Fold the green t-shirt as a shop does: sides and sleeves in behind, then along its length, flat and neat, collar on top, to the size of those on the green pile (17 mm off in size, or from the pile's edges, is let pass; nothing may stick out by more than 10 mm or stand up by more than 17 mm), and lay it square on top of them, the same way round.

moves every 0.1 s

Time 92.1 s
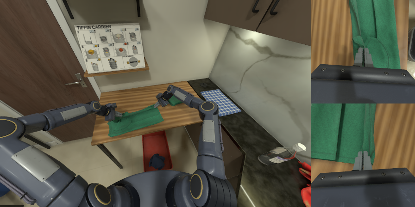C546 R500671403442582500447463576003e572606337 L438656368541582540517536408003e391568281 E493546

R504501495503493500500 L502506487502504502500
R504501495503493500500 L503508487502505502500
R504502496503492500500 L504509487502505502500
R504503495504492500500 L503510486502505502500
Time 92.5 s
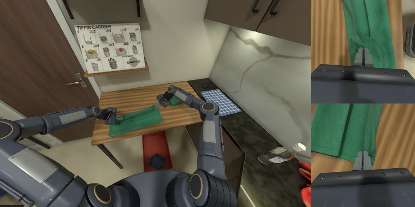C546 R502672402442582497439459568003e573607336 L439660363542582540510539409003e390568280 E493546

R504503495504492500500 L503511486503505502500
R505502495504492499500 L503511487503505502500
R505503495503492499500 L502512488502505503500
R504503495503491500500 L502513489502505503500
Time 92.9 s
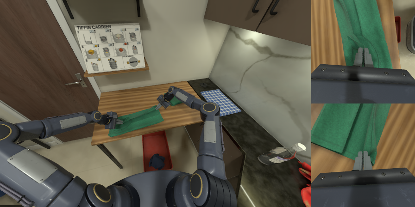C546 R504674400444582495431457558003e575608336 L440666358542582539502543410003e388570279 E493546

R504503495503492500500 L503512490502505502500
R504503496504493500500 L502512491502505502500
R504503496504493500500 L502512492502504502500
R504503496503493500500 L501512493502504502500
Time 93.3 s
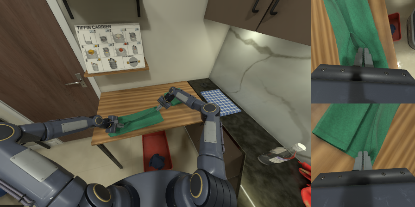C546 R505675399444583492425454547003e575609336 L440671355542582539494545411003e387572279 E493546

R503502496502494500500 L501510494502503502500
R503502497502496500500 L501508495502503501500
R502501498501498500500 L501504497
L500501498
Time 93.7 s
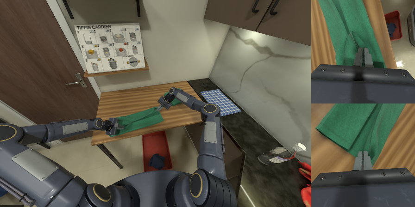C546 R506676398445583491423453543003e576610336 L441674353542581539491547412003e385574280 E493546

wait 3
R501499499500500500512 L500499499500500500511
R501499498
L501500498
hold
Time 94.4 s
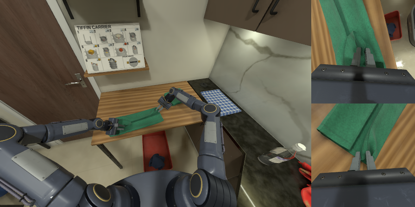C546 R506676398445583491423453543015e576610336 L441674353542582539491547412014e385574280 E493546

R500499499500500500506 L500499499500500500506
R501499498 L500498499
Re501504500
R502498497 L501498497
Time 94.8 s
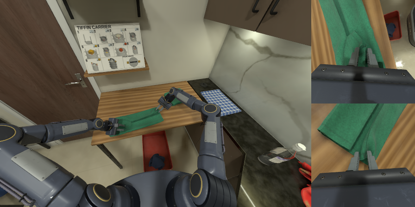C546 R506676397445583491423453543021e577610336 L441674353542582539491547412020e385574280 E493546

R502499496 L501498496
R503499494 L502498494
R505499493 L502499492
R506499491 L502500489
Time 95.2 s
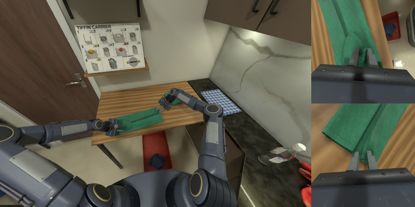C546 R508676395445583491423453543021e579610335 L441674351543582539491547412020e386573278 E493546

R506499489 L502500488
R505498488 L502498488
R505496489 L502496488
R505491491 L502491490
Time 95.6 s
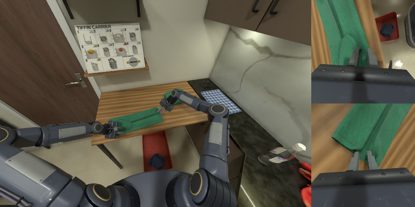C546 R510675391445583491423453543021e584607332 L442673346542582539491547412020e386570276 E493546

R505486493 L501487492
R504486495499503499500 L499488495499498500500
R502490497498507499500 L496491498498495500500
R502491498497509498500 L495491499497494500500
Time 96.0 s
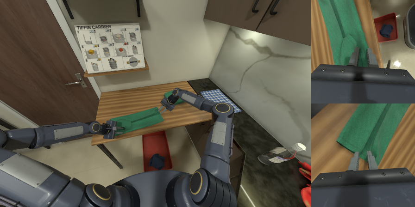C546 R511670389445583493425454547021e587603331 L441669344541582540494546411020e387566272 E493546

R503490498496511498500 L495491499496493500500
R503489497496512498500 L494491499495492499500
R503490497496512498503 L493490500495491499503
R503489497496513498500 L492490500496491499500
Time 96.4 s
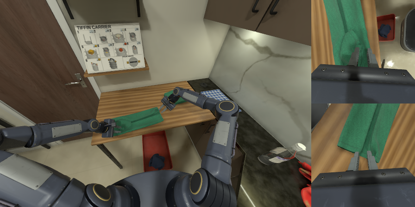C546 R513666388447585497433460562021e588596329 L438665344537584539505540408020e391561270 E493546

R504488497496515498500 L492489499495490500500
R504489497495515497500 L492490498494490499500
R504489497495515497500 L492490499495490499500
R504489496495516497500 L491490499495489499500
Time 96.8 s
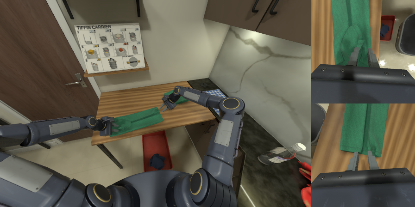C546 R514662388450587503448468579024e588588326 L435661344532587537520532407023e395556268 E493546

R505489496495517497500e499484494 L491490499494489500500
R505489497494517497500 L491490499494489500500
R505490497494517497503 L491491499494489499503
R505490496494517497500 L491491499494488499500
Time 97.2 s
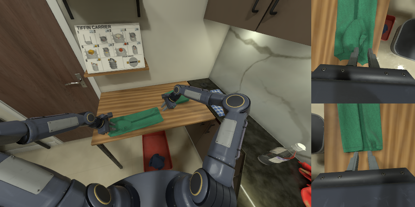C546 R516657386456589508469477592024e587580323 L431657344527590534536524410023e399552267 E493546

R505491495495517497500 L491491499494488499500
R505492496495517497500 L491492498494489499500
R504492496495517497500 L491494498494489499500
R505492496494516497500 L491494499494489499500
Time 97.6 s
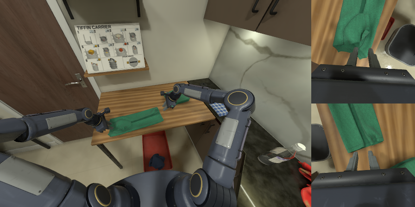C546 R518654385462592511493485599027e584573320 L427654344523593530552515416026e402549266 E493546

R505493496494516497500 L491494499494489500500
R505494496495516497500 L492494498494489500500
R504495496496514498503 L493495498495490499503
R504495496496513498500 L493496498495491499500
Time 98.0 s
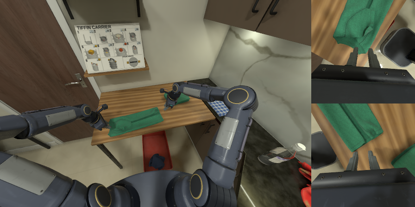C546 R520652384469594512516493598027e581567317 L423651343519595525565507424026e404548266 E493546

R504496496495513497500 L493497499496492499500
R503496497496512498500 L494498499496492500500
R504497497497511498500 L494497499496492500500
R504498496497510498500 L496497499497494500500
